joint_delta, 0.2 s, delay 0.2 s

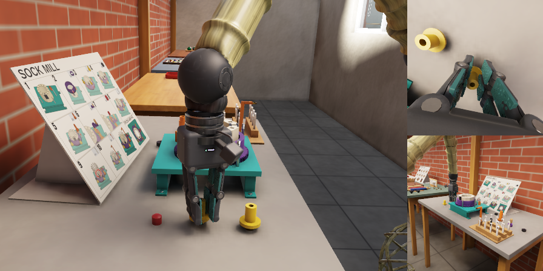R joints 133 -15 35 94 -24 -42 121, 671 200 40, -1 1 -100, 93 37 -1, 18. Torso joints 545. Base. Camera 657 751 346, 3 -95 -30, -100 -4 3

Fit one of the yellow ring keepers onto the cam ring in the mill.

R537521509527510487491491 B500500500
